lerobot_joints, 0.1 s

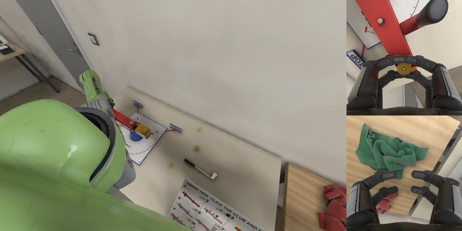R joints 72 -3 84 18 137 123 -43, 227 -643 196, 0 0 -100, -31 95 0, 28, tips 18 -22 130, 18 22 130, -18 22 130, -18 -22 130. L joints 62 53 10 27 35 -110 -54, 365 733 162, -1 0 -100, -89 46 1, 0, tips 19 5 129, 18 -5 129, -18 -5 130, -18 5 130. Torso joints 807. Base. Camera 97 39 846, 52 31 -79, 51 -86 0
{"right_j1.pos": 72.0, "right_j2.pos": -3.2, "right_j3.pos": 84.0, "right_j4.pos": 18.3, "right_j5.pos": 137.5, "right_j6.pos": 123.1, "right_j7.pos": -43.0, "right_grip.pos": 22, "right_thumb_x.pos": 18.4, "right_thumb_y.pos": -22.3, "right_thumb_z.pos": 130.3, "right_index_x.pos": 18.4, "right_index_y.pos": 21.9, "right_index_z.pos": 130.4, "right_middle_x.pos": -18.4, "right_middle_y.pos": 21.6, "right_middle_z.pos": 130.3, "right_ring_x.pos": -18.4, "right_ring_y.pos": -22.1, "right_ring_z.pos": 130.4, "left_j1.pos": 61.9, "left_j2.pos": 53.3, "left_j3.pos": 9.9, "left_j4.pos": 27.1, "left_j5.pos": 35.2, "left_j6.pos": -110.0, "left_j7.pos": -54.0, "left_grip.pos": 0, "left_thumb_x.pos": 18.6, "left_thumb_y.pos": 4.7, "left_thumb_z.pos": 129.3, "left_index_x.pos": 18.4, "left_index_y.pos": -4.6, "left_index_z.pos": 129.4, "left_middle_x.pos": -18.4, "left_middle_y.pos": -4.7, "left_middle_z.pos": 129.9, "left_ring_x.pos": -18.4, "left_ring_y.pos": 5.1, "left_ring_z.pos": 129.6, "t1.pos": 807.2, "forward.pos": 0.0, "left.pos": 0.0, "turn_left.pos": 0.0}

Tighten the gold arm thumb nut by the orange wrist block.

{"right_j1.pos": 72.0, "right_j2.pos": -3.2, "right_j3.pos": 84.0, "right_j4.pos": 18.3, "right_j5.pos": 137.5, "right_j6.pos": 123.1, "right_j7.pos": -43.0, "right_grip.pos": 23, "right_thumb_x.pos": 18.4, "right_thumb_y.pos": -22.3, "right_thumb_z.pos": 130.3, "right_index_x.pos": 18.4, "right_index_y.pos": 22.5, "right_index_z.pos": 130.5, "right_middle_x.pos": -18.4, "right_middle_y.pos": 21.6, "right_middle_z.pos": 130.8, "right_ring_x.pos": -18.4, "right_ring_y.pos": -22.4, "right_ring_z.pos": 130.8, "left_j1.pos": 61.9, "left_j2.pos": 53.5, "left_j3.pos": 9.3, "left_j4.pos": 27.8, "left_j5.pos": 35.4, "left_j6.pos": -110.5, "left_j7.pos": -62.8, "left_grip.pos": 0, "left_thumb_x.pos": 18.2, "left_thumb_y.pos": -5.7, "left_thumb_z.pos": 121.7, "left_index_x.pos": 18.4, "left_index_y.pos": 12.0, "left_index_z.pos": 117.6, "left_middle_x.pos": -18.4, "left_middle_y.pos": 13.6, "left_middle_z.pos": 116.4, "left_ring_x.pos": -18.4, "left_ring_y.pos": -13.2, "left_ring_z.pos": 117.0, "t1.pos": 807.3, "forward.pos": -0.1, "left.pos": 0.0, "turn_left.pos": 0.0}
